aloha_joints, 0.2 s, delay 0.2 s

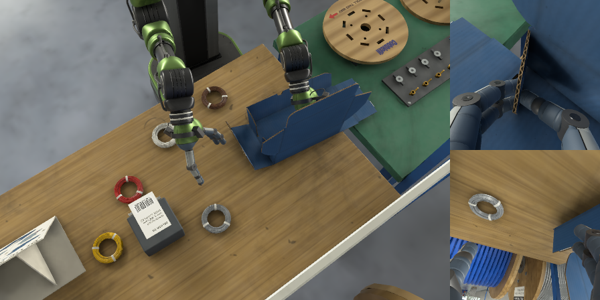R joints 8 17 98 -10 -60 -128, 698 -281 144, 48 28 -83, -65 75 -12, 119, tips 0 -69 146, 12 67 147, -12 68 147. L joints -17 15 78 -4 -37 129, 701 118 25, 55 41 -73, 60 -80 0, 0, tips 0 0 141, 12 -13 145, -12 -14 145. Torso joints 615. Base. Camera 1121 -449 1217, -36 19 -91, 45 89 0
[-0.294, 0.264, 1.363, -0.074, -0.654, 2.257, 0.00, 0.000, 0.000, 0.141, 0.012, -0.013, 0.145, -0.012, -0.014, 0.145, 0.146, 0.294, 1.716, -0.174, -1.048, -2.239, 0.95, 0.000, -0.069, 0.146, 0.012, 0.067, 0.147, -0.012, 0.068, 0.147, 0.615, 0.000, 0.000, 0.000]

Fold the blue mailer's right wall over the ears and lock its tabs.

[-0.287, 0.265, 1.323, -0.054, -0.625, 2.255, 0.00, 0.000, -0.013, 0.133, 0.012, 0.001, 0.139, -0.012, 0.005, 0.139, 0.091, 0.235, 1.548, -0.266, -0.841, -2.115, 0.66, 0.000, -0.051, 0.146, 0.012, 0.047, 0.147, -0.012, 0.048, 0.147, 0.614, 0.000, 0.000, 0.000]
